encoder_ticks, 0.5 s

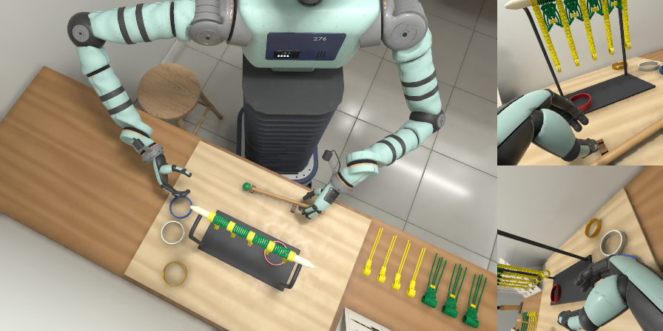R joints 6 92 -42 113 38 31 134, 409 -311 934, 29 95 10, 80 -18 -57, 40, tips 13 13 105, 18 66 105, 4 66 105. L joints 33 36 -38 116 56 -64 66, 452 26 885, -6 -52 -85, -94 33 -13, 22, tips 12 -22 105, 18 -56 105, 3 -56 105. Torso joints 252. Base. Camera 659 -131 1895, -30 -1 -95, -1 100 0
2112,3092,1565,3333,2483,2401,3575,40,13,13,105,18,66,105,4,66,105,2418,2454,1615,3363,2686,1319,2795,22,12,-22,105,18,-56,105,3,-56,105,252,0,0,2048

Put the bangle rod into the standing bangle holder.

2113,3092,1565,3333,2483,2400,3576,41,13,13,105,18,66,105,4,66,105,2329,2340,1536,3466,2297,1169,2884,22,12,-22,104,18,-56,105,3,-57,105,252,0,0,2048
